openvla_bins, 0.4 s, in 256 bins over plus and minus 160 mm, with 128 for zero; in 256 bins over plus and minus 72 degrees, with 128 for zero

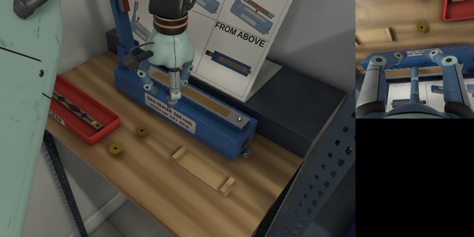R -20 -53 646, -5 72 69, -24 -68 69, 37, tips 0 -27 146, 23 13 146, -22 13 146. Base. Camera 517, 4 -72 -70

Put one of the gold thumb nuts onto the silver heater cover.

95 154 120 132 71 72 70 128 130 129 127 127 128 128 128 128 128 128 128
